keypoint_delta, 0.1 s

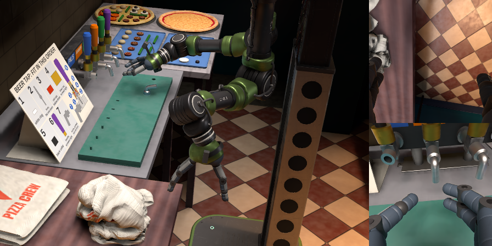R -174 911 1995, -87 46 16, 17 -3 99, 34, tips 0 -26 145, 12 25 146, -12 25 147. L 89 883 1180, -12 98 -15, 99 10 -13, 126, tips 0 75 145, 12 -74 147, -12 -74 147. Base. Camera 994, 3 50 87, 100 -6 0

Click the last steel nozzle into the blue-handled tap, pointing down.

R505481495527540500525541491t500501500i500500500m500500500 L500500500500500500500500500 B500500500
